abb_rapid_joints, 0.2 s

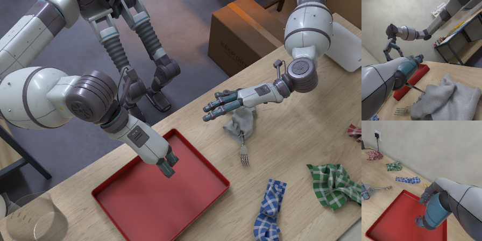R joints 121 65 -61 104 84 -77 31, 770 -324 1046, -3 17 -98, 98 18 0, 40, tips 21 28 153, 30 88 154, 6 88 154. L joints 128 39 -98 90 154 -53 -85, 742 -22 894, -3 -47 -88, 27 85 -46, 35, tips 72 -128 91, 37 -177 119, 6 -190 126. Torso joints 277. Base. Camera 1069 -467 1790, -41 29 -87, 58 82 0
T_ROB_R: MoveAbsJ [120.7,64.8,-60.8,104.0,83.5,-76.9,31.5], vmax, fine, tool0;
T_ROB_R: g_MoveTo 40.0;
T_ROB_R: Set_thumb [21.1,27.5,153.2];
T_ROB_R: Set_index [29.7,88.0,154.5];
T_ROB_R: Set_middle [5.9,87.9,154.1];
T_ROB_L: MoveAbsJ [127.9,39.5,-97.8,89.8,154.3,-52.5,-85.0], vmax, fine, tool0;
T_ROB_L: g_MoveTo 35.1;
T_ROB_L: Set_thumb [72.2,-127.9,91.5];
T_ROB_L: Set_index [37.4,-176.9,119.0];
T_ROB_L: Set_middle [5.8,-189.9,125.9];
Set_torso [277.3];
Set_base [0.0,0.0,0.0];

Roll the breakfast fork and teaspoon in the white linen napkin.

T_ROB_R: MoveAbsJ [120.6,64.7,-60.9,103.9,83.5,-76.9,31.4], vmax, fine, tool0;
T_ROB_R: g_MoveTo 40.2;
T_ROB_R: Set_thumb [21.2,27.3,153.3];
T_ROB_R: Set_middle [5.9,87.5,154.1];
T_ROB_L: MoveAbsJ [127.2,39.2,-97.6,89.5,154.2,-52.5,-85.4], vmax, fine, tool0;
T_ROB_L: Set_thumb [72.1,-128.5,91.3];
